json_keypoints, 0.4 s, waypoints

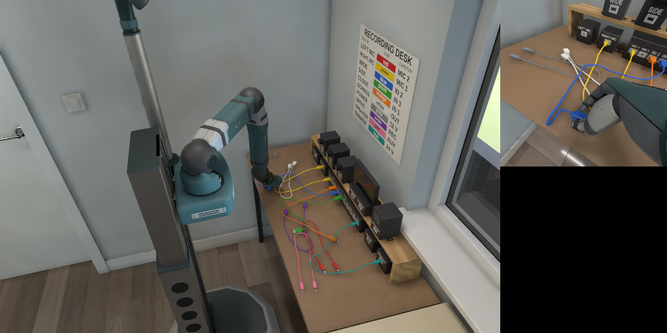R 358 380 18, -25 44 -86, 97 11 -23, 10, tips 15 28 125, 15 62 125, 7 44 70. Base. Camera 86 -1004 1219, 11 79 -60, 98 -20 -9
{"arm": {"points": [388.4, 327.0, 121.0, 343.2, 378.1, 21.1, 372.6, 381.3, 14.1], "thumb": [15.0, 27.6, 124.8], "index": [15.3, 62.4, 125.1], "middle": [6.7, 43.6, 69.6]}, "base": [0.0, 0.0, 0.000]}

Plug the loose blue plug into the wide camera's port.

{"arm": {"points": [380.0, 320.2, 114.5, 340.2, 378.7, 16.4, 368.6, 381.7, 11.0], "thumb": [14.9, 29.3, 124.3], "index": [15.1, 63.7, 125.3], "middle": [6.7, 43.5, 70.2]}, "base": [-0.1, 0.0, 0.000]}
